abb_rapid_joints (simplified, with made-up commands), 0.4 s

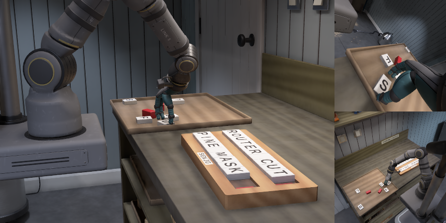R joints 23 32 39 116 26 45 -114, 375 171 31, 0 0 -100, -27 96 0, 55, tips 12 5 105, 18 73 105, 3 73 105. Torso joints 518. Base. Camera 91 -1162 369, 21 95 -23, 98 -22 -3
MoveAbsJ [22.9,31.6,38.6,115.7,26.0,44.7,-113.6], v10, fine, tool0;
g_MoveTo 54.8;
Set_thumb [12.2,5.4,104.6];
Set_index [17.9,72.8,105.5];
Set_middle [3.2,72.8,105.1];
Set_torso [518.1];
Set_base [0.0,0.0,0.0];

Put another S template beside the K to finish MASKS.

MoveAbsJ [21.8,32.0,38.9,115.9,26.2,43.5,-112.8], v20, fine, tool0;
g_MoveTo 55.2;
Set_thumb [12.3,4.7,104.6];
Set_index [17.8,73.3,105.5];
Set_middle [3.2,73.5,105.1];
Set_base [0.0,0.1,0.0];
